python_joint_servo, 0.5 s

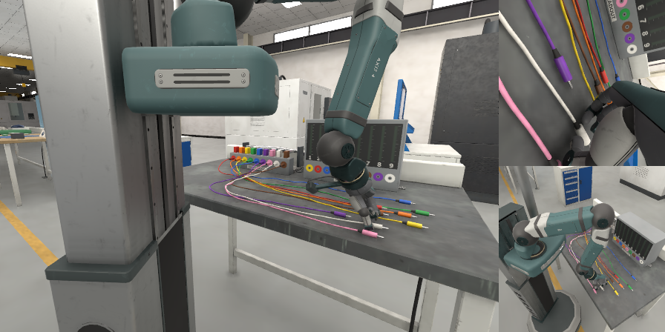R joints -25 68 131 -61 -43, 406 145 0, 35 -29 -89, 53 84 -7, 11, tips 18 28 106, 18 65 108, 6 43 74. Torso joints 820. Base. Camera 129 -393 260, -5 98 -20, 100 5 0
arm.servo_j([-0.429, 1.183, 2.293, -1.056, -0.754])
arm.gripper.move(0.011)
arm.move_thumb(0.018, 0.028, 0.106)
arm.move_index(0.018, 0.065, 0.108)
arm.move_middle(0.006, 0.043, 0.074)
torso.move(0.820)
base.move(0.000, 0.000, 0.000)

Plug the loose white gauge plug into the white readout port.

arm.servo_j([-0.429, 1.194, 2.281, -1.047, -0.753])
arm.gripper.move(0.002)
arm.move_thumb(0.018, 0.034, 0.107)
arm.move_index(0.018, 0.059, 0.108)
arm.move_middle(0.006, 0.044, 0.074)
